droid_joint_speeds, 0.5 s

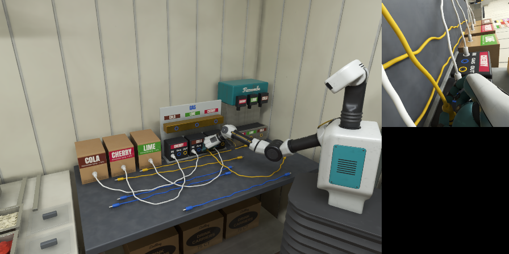R joints 55 9 53 29 -57 -83, 753 -292 40, 55 -32 -77, 51 86 0, 3, tips 18 34 106, 19 58 108, 7 46 62, -10 43 55, -22 42 51. Torso joints 297. Base. Camera 75 1001 753, 49 -80 -35, -85 -52 0

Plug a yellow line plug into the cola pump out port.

[-0.13, -0.01, 0.13, -0.05, 0.25, -0.14, 1.00, 0.000, 0.000, 0.000, 0.000, 0.000, 0.000, 0.000, 0.000, 0.000, 0.000, 0.000, 0.000, 0.000, 0.000, 0.000, 0.000, 0.000, 0.000, 0.000]
